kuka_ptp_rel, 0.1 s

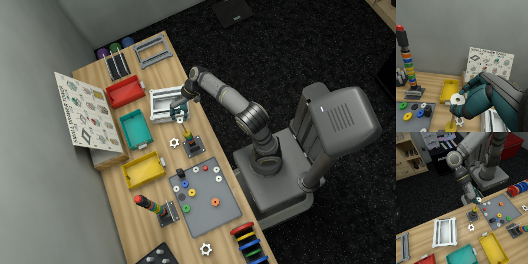R joints 19 8 -53 108 58 74 -58, 326 -272 1096, 22 50 -84, 92 -40 0, 15, tips 13 20 104, 12 59 105, 6 37 56. Torso joints 556. Base. Camera 290 330 2268, -1 -40 -92, -91 38 -16

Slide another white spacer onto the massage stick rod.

PTP_REL {A1 0.19, A2 0.45, A3 0.10, A4 0.41, A5 0.50, A6 -0.21, A7 -0.72}
GRIP(0.4)
